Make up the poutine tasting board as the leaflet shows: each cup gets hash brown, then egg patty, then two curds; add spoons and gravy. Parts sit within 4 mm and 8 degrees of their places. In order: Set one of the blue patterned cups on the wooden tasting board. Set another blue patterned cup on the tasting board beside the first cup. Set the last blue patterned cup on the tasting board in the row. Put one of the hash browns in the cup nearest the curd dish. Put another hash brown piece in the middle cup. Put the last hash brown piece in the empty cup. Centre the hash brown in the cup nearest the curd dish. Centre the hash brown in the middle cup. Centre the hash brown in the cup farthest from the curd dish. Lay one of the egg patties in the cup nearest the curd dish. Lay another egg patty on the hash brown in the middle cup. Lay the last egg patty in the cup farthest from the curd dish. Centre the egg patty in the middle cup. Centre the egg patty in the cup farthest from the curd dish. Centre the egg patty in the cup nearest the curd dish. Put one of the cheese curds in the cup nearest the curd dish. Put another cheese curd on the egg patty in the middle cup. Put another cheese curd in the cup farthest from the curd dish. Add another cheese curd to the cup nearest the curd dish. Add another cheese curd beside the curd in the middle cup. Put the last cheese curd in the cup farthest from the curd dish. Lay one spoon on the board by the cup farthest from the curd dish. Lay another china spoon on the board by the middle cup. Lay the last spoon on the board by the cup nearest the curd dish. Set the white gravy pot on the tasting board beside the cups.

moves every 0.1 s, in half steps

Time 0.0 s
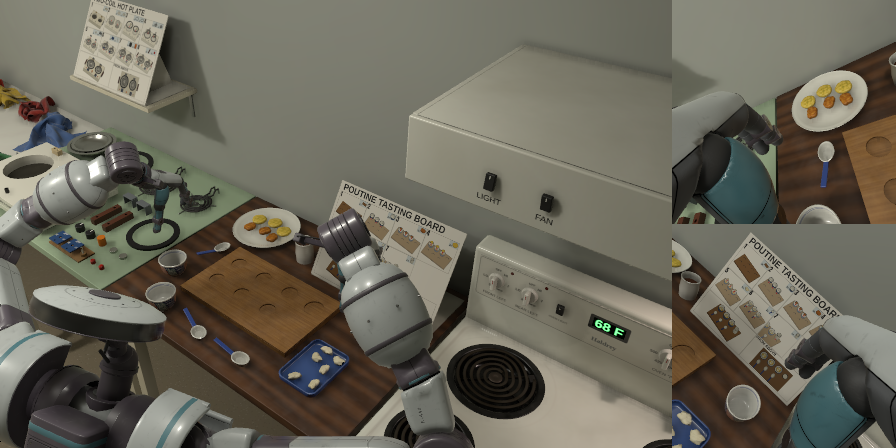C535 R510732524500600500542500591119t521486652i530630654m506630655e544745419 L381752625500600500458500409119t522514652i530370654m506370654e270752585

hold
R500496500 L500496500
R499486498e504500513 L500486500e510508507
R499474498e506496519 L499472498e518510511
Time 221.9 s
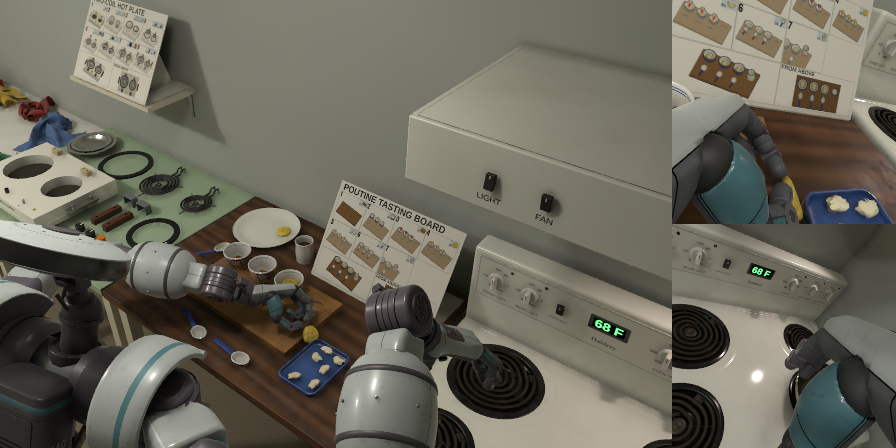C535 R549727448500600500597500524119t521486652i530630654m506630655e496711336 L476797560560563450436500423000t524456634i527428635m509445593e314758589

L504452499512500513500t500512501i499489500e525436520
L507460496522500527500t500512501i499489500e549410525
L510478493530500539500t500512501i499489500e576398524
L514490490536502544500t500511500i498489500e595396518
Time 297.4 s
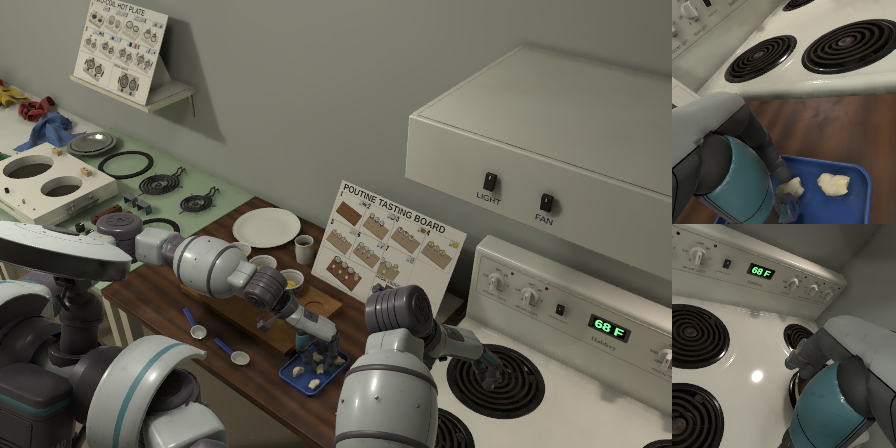C535 R549726448500600500597500524119t521486652i530630654m506630655e496711336 L486801528505599488400505501004t521460653i524424655m509446591e356748589

L498502499500464500500
L498500499502460499500
L497500497500458500500
L498500499501458502500
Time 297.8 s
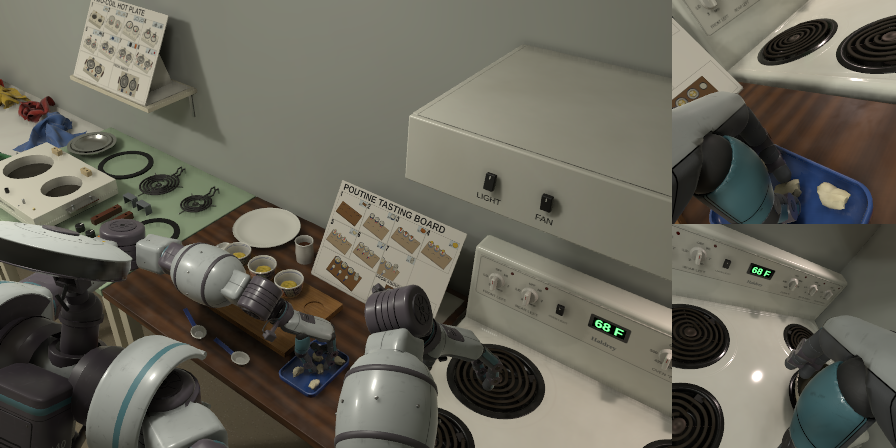C535 R549726448500600500597500524119t521486652i530630654m506630655e496711336 L486801528508599489404505471005t521460653i524424655m509446593e358752587

L498502499502456501500e530514487
L499502498502456501500
L499502496502458501500
L498502499501458502500e537514483
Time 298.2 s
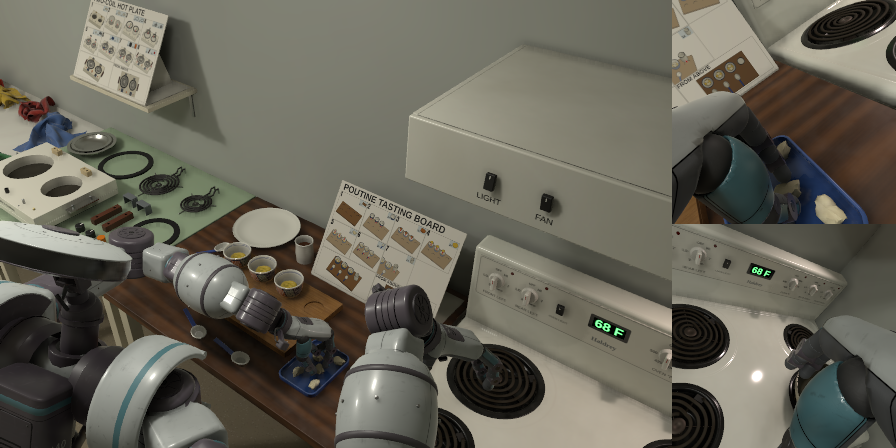C535 R549727448500600500597500524119t521486652i530630654m506630655e496711336 L485801528511599492418504442005t521460653i524424655m509446593e364756584

L498502499501466502500
L499500498502476501500
L499502498502486501500
hold
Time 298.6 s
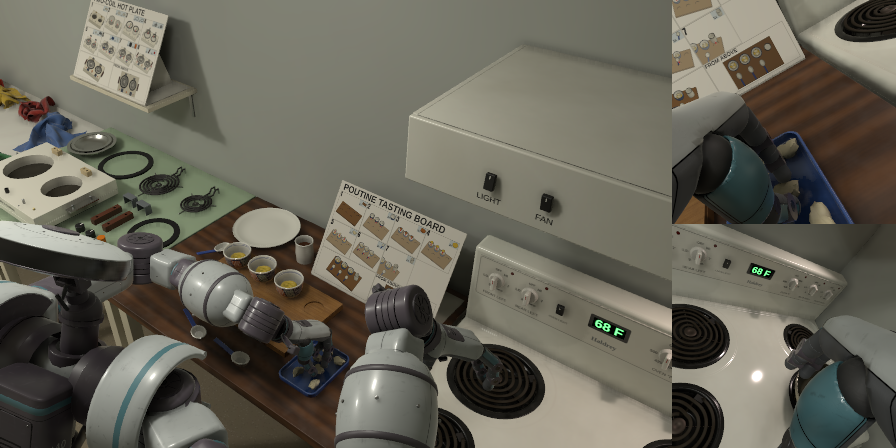C535 R549727448500600500597500524119t521486652i530630654m506630655e496711336 L485801528512599495431504428005t521460653i524424655m509446593e369758582

hold
hold
Lt500503500i499497500
Lt500504500i499496500
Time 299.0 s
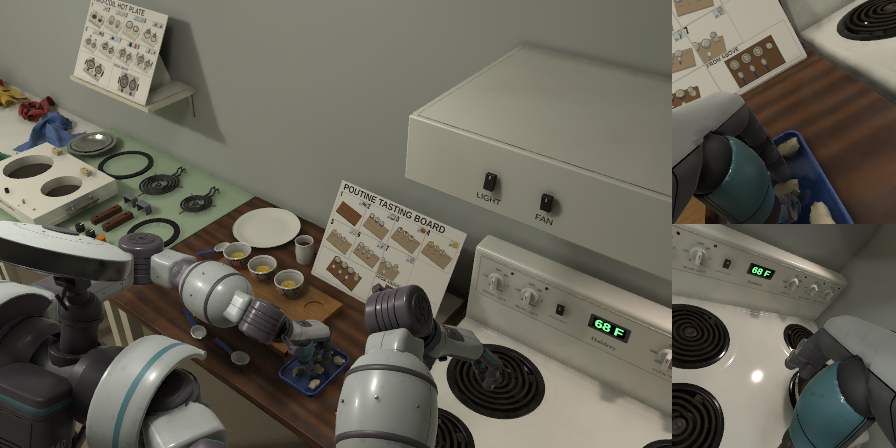C535 R549727448500600500597500524119t521486652i530630654m506630655e496711336 L485801528511599495431504428005t521460653i524423655m509446593e369758582

hold
Li500498500
hold
hold
L500488500
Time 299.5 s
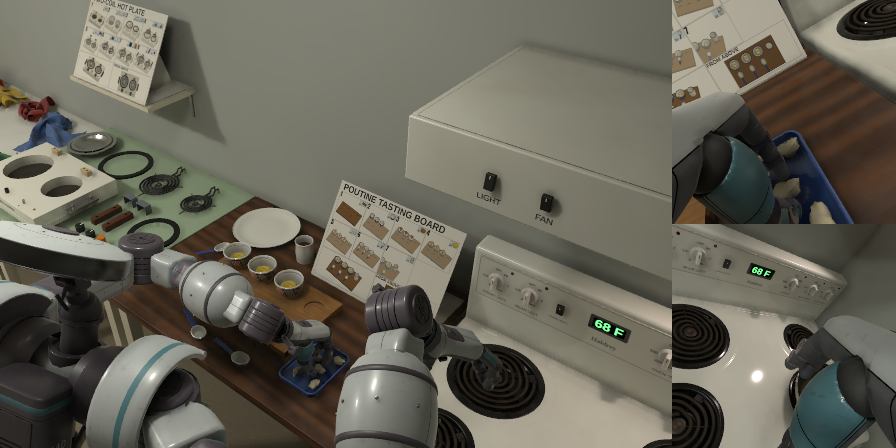C535 R549727448500600500597500524119t521486652i530630654m506630655e496711336 L485801528511599495431504428010t521464653i523420655m509446593e369758582

L500466500
L500448500500508500500e499468511
L500444500500520500500e489458518
L501454502500540500500e469462522
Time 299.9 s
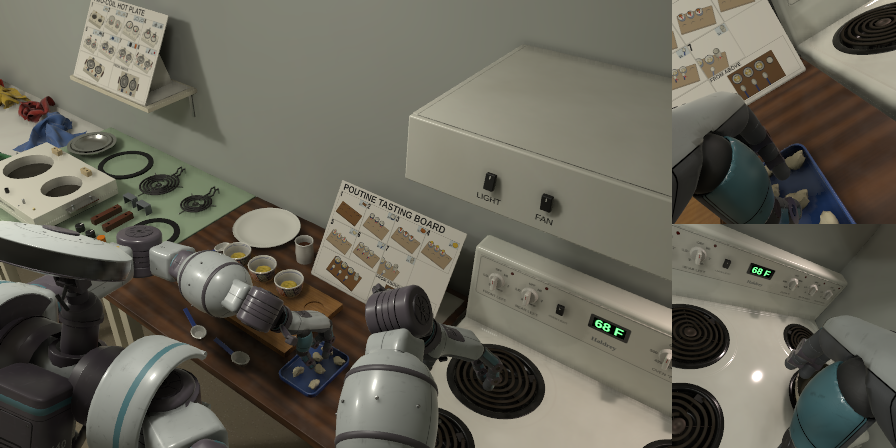C535 R549727448500600500597500524119t521486652i530630654m506630655e496711336 L485792528511599495426504432010t521464653i523420655m509446593e369752584

L501474504498558501500e451472525
L501492504498572501500e444478523
L501502502496578501500
L501502504496578501500
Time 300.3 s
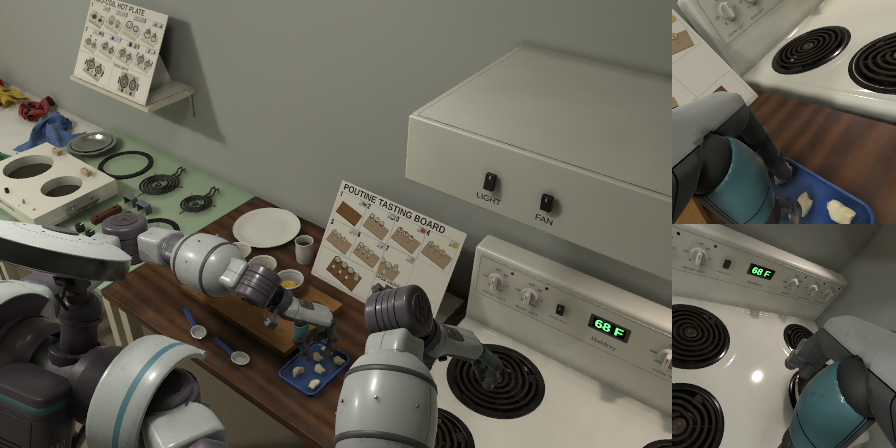C535 R549726448500600500597500524119t521486652i530630654m506630655e496711336 L485789528505599491403503475010t521464653i523420655m509446593e359746588

L501504504498576501500e481472512
L503504503498572501500e496468507
L502504501498570501500
L502502501498570501500
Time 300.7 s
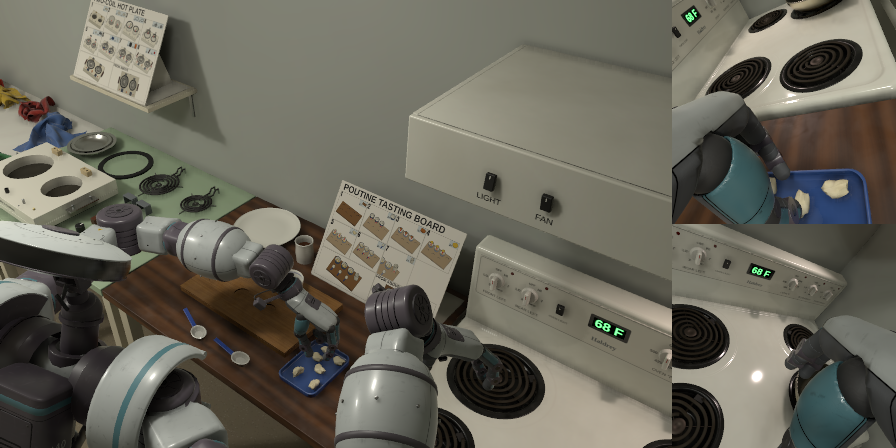C535 R549726448500600500597500524119t521486652i530630654m506630655e496711336 L485789528499599490403501523010t521464653i523420655m509446593e358740590

L502506499499572502500
L502506499499576502500e551514481
L503506497499578502500
L503504497499578502500e573508471
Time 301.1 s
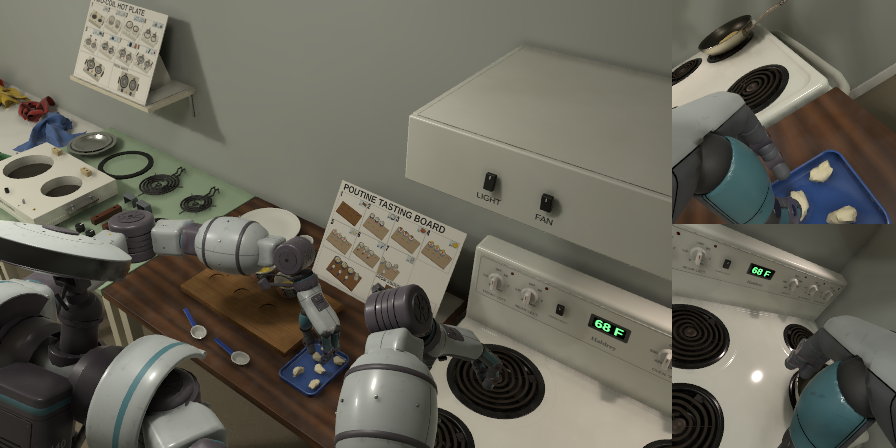C535 R549726448500600500597500524119t521486652i530630654m506630655e496711336 L485790528493599493434501575010t521464653i523420655m509446593e368744586

L501506496501580504500
L501504498503582503500
L501506496503582503500e586484458
L501506496503580503500e583454461
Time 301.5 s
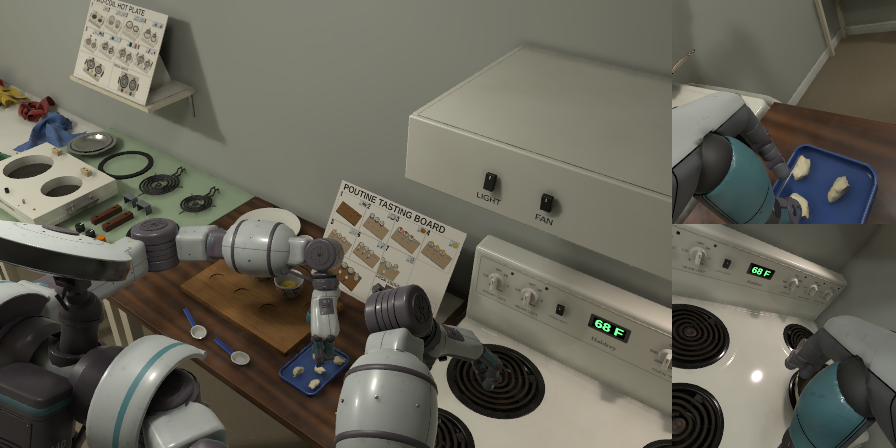C535 R549727448500600499597500524119t521486652i530630654m506630655e496711336 L485791528490599499487499599010t521464653i523420655m509446593e384744579

L501504496502580501500e580454460
L499504496502580501500
L497506497505576503500
L499504498504568501500e555482459
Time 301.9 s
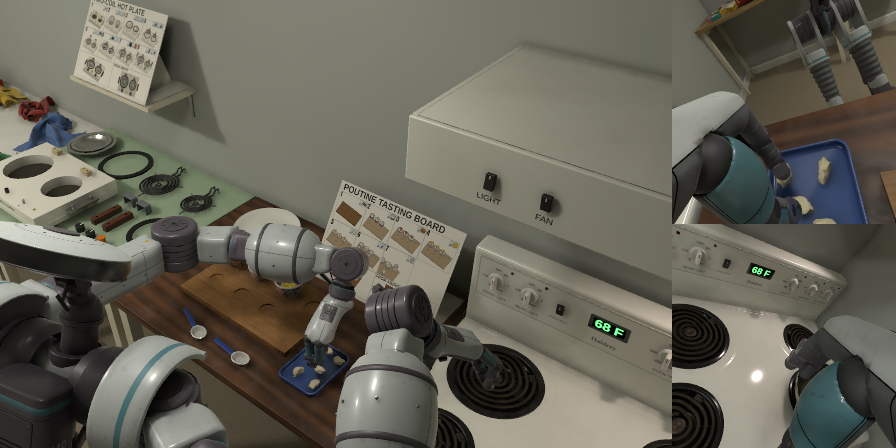C535 R549726448500600500597500524119t521486652i530630654m506630655e496711337 L485792528492599506543498590010t521464653i523420655m509446593e399738570

L499502498502552501500
L499502498502534501500
L498504499502518501500
hold
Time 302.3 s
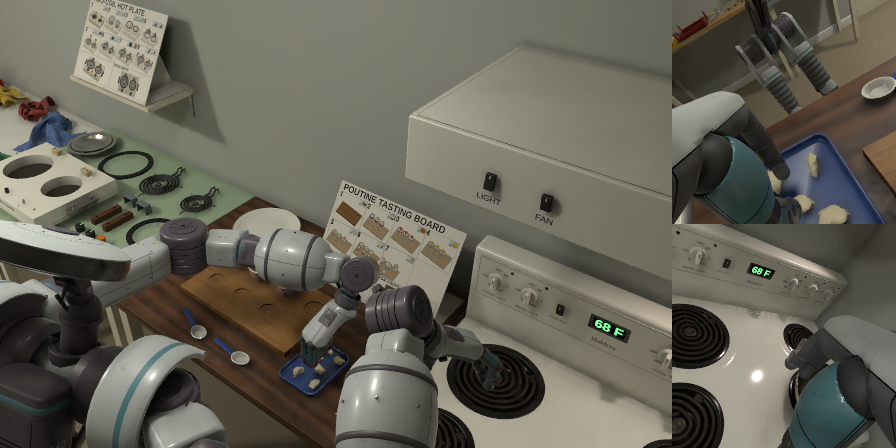C535 R549727448500600500597500524119t521486652i530630654m506630655e496711336 L485792527494599509566497575010t521464653i523420655m509446593e404736566

hold
hold
L504516501501502502500
L506532500e508510491
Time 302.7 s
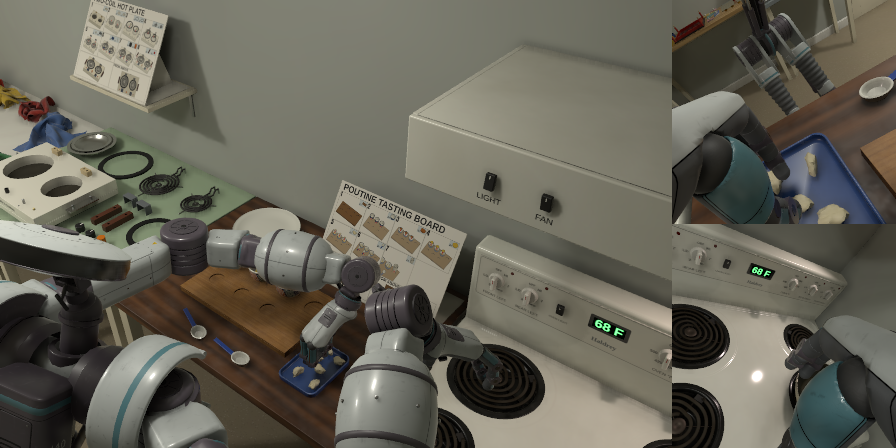C535 R549726448500600500597500524119t521486652i530630654m506630655e496711336 L485793527493599509567498574010t521464653i523420655m509446593e405736565

L506538498e507512494
L506534498502502499500
L504528499
L499522498
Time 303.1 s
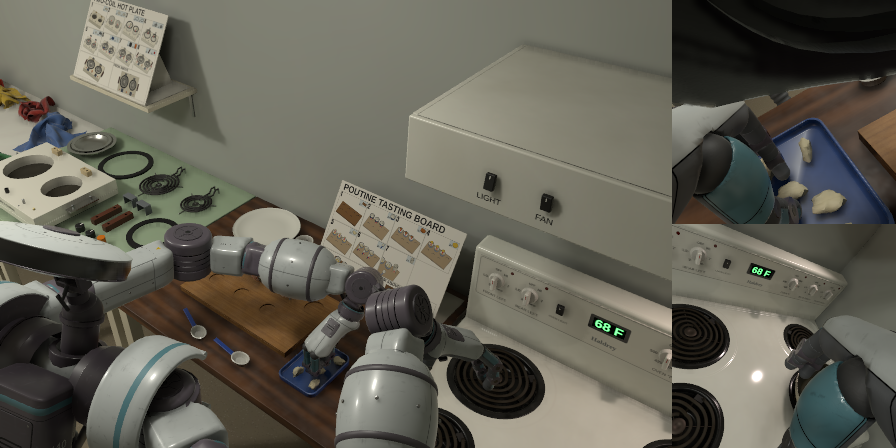C535 R549727448500600500597500524119t521486652i530630654m506630655e496711337 L487800527493599510568497573010t521464653i523420655m509446593e407739564

hold
L501504502
hold
hold
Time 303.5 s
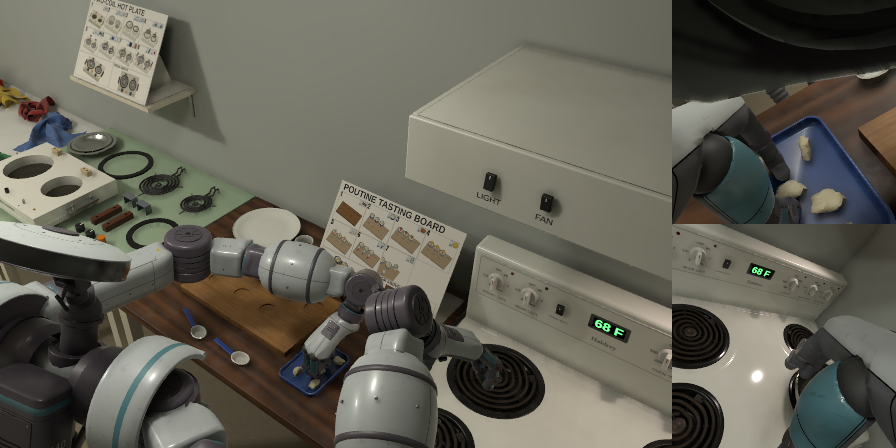C535 R549726448500600500597500524119t521486652i530630654m506630655e496711336 L486801527493599510568497573010t521464653i523420655m509446593e407740564

L501506502498500499500t501497500i500501500
L502508501496500499500t500495500i500504500
Li500504500
Li500505500
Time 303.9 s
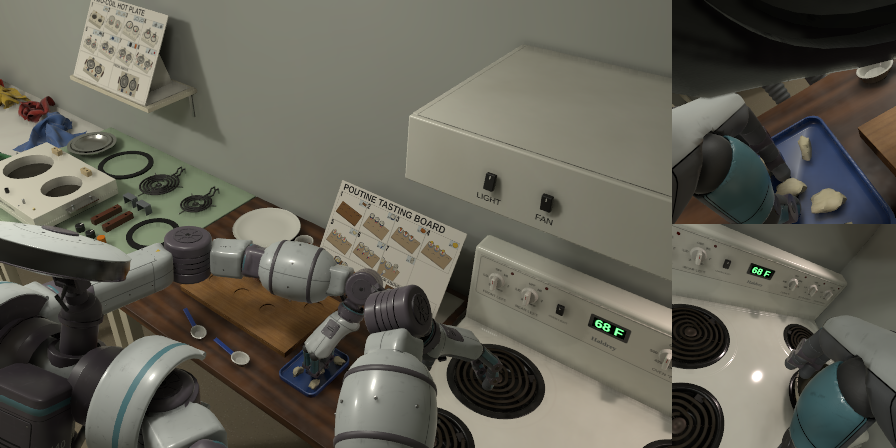C535 R549726448500600500597500524119t521486652i530630654m506630655e496711337 L486801527493599508568499574005t521460653i523422655m509446593e407741563

Lt500496499i500504499m500500498
Lm500500496
Lt501496499i501504499
Lm500500496
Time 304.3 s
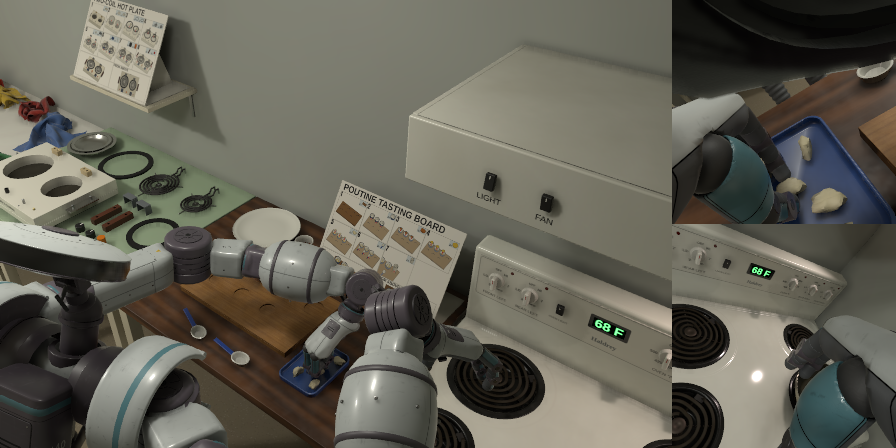C535 R549726448500600500597500524119t521486652i530630654m506630655e496711337 L487802527492599508568499574003t521458653i524423655m509446590e407741563

L501506502m500500496
hold
L501504502t500497499
hold
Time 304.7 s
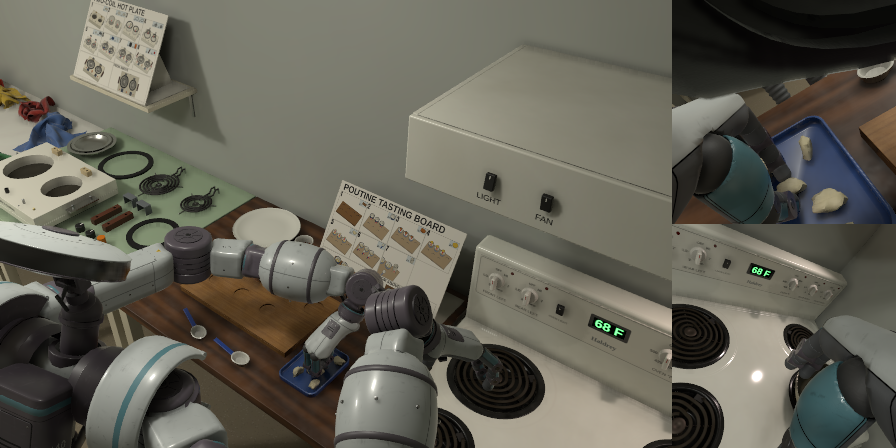C535 R549726448500600500597500524119t521486652i530630654m506630655e496711336 L487802527493599508568499574003t522458653i524423655m509446586e407741563

L501502502
L501500502
L501498502500500500500
L501494502
